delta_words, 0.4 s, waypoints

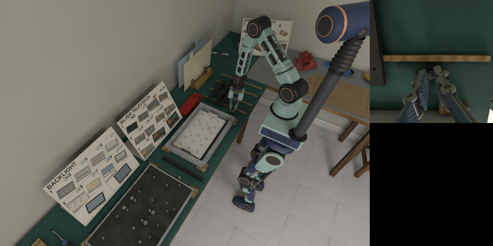R 344 1213 1163, 0 100 0, 96 0 -29, 12. Base. Camera 1226, 0 76 65, 100 0 0

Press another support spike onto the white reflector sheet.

R left 10 up 50 tipaway 0 close 12 B500500500
